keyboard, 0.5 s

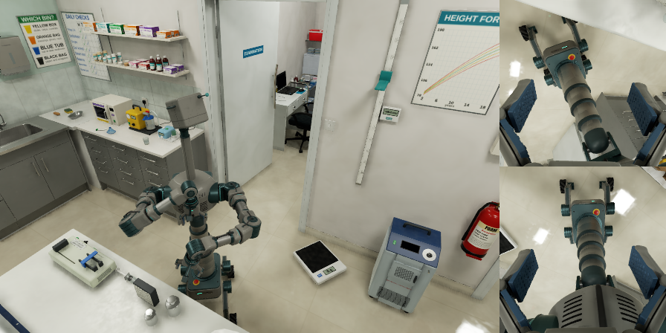R -286 1009 1033, 0 100 0, -100 0 -10, 96. L -297 1133 844, -29 94 20, -93 -32 15, 96. Base. Camera 2186, 0 54 84, 100 0 0

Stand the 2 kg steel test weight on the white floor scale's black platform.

L> a49 f27 s35 k7 q3 l12
